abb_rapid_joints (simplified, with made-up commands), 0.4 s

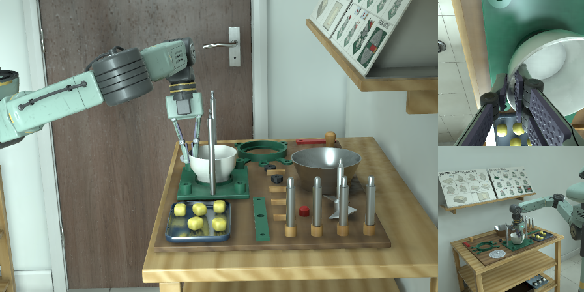R joints 31 110 -86 113 -77 98 -7, 638 156 87, 9 -22 -97, 100 0 9, 8. Torso joints 618. Base. Camera 741 -1438 589, -2 96 -29, 100 1 -3
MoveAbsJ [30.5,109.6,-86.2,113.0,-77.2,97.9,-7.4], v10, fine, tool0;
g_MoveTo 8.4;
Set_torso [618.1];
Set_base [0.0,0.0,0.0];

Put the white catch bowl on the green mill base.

MoveAbsJ [30.4,109.3,-86.7,113.3,-77.8,97.5,-7.0], v20, fine, tool0;
g_MoveTo 0.2;
